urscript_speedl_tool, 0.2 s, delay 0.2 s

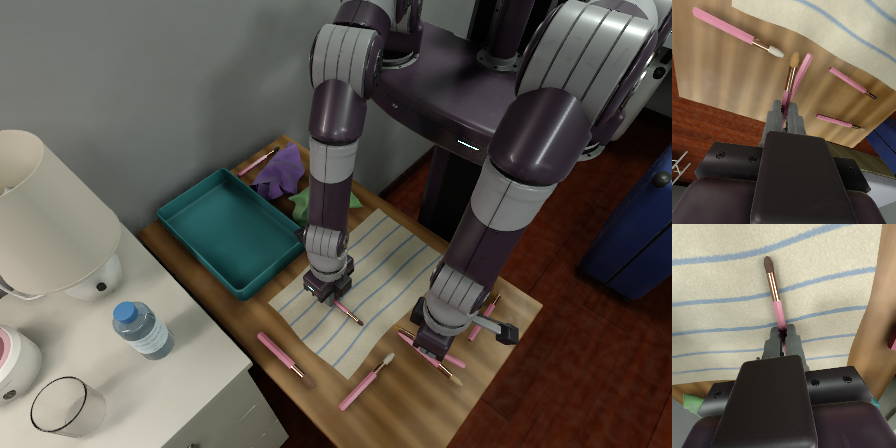R -26 776 389, 0 100 1, -68 1 -74, 10. L 151 683 248, 0 100 0, 54 0 84, 10. Base. Camera 790, -2 80 60, 100 2 0

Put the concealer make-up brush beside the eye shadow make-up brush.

speedl(in_tool([0.000, -0.003, 0.001, 0.00, 0.00, 0.00]), a=5) # right
rq_move(195) # right
speedl(in_tool([0.000, 0.000, 0.000, 0.00, 0.00, 0.00]), a=5) # left
rq_move(235) # left
set_base([0.000, 0.000, 0.00])
